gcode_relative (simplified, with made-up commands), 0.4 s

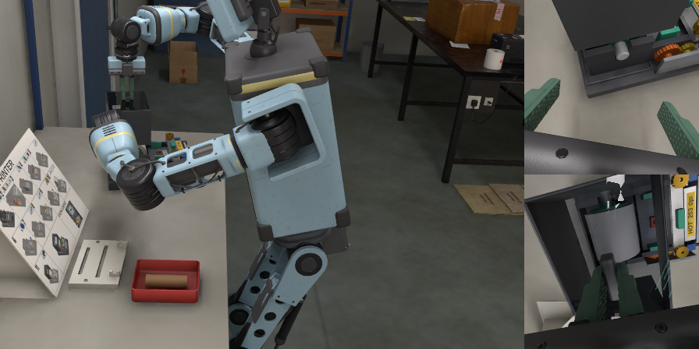R 447 -344 281, 0 0 -100, -98 -21 0, 13. L 449 -173 152, -4 -68 -73, -96 22 -16, 110. Base. Camera 173 1577 959, -8 -90 -44, -100 6 7

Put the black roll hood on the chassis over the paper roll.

T1 G91 G1 X0.3 Y-1.1 Z-42.0 A0.0 B0.0 C0.0 S0.2
